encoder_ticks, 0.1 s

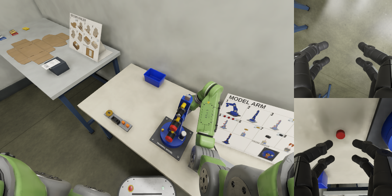R joints 16 15 7 96 147 141 -25, 545 -236 76, 21 30 -93, -81 59 1, 38, tips 18 -27 147, 18 27 146, -18 27 147, -18 -27 147. L joints 76 -15 88 42 116 152 41, 185 603 161, 0 -1 -100, -100 0 0, 58, tips 18 37 146, 18 -37 147, -18 -37 147, -18 37 147. Torso joints 615. Base. Head 0 52. Camera 107 0 754, 61 0 -79, -1 -100 0
2226,2219,2133,3139,3722,3652,1759,38,18,-27,147,18,27,146,-18,27,147,-18,-27,147,2907,1873,3044,2524,3372,3778,2514,58,18,37,146,18,-37,147,-18,-37,147,-18,37,147,615,0,0,2048,2044,2641

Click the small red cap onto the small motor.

2215,2229,2102,3116,3777,3565,1814,38,18,-28,146,18,27,146,-18,27,147,-18,-26,146,2908,1873,3044,2524,3372,3778,2514,58,18,37,146,18,-37,147,-18,-37,147,-18,37,147,615,0,0,2048,2044,2641
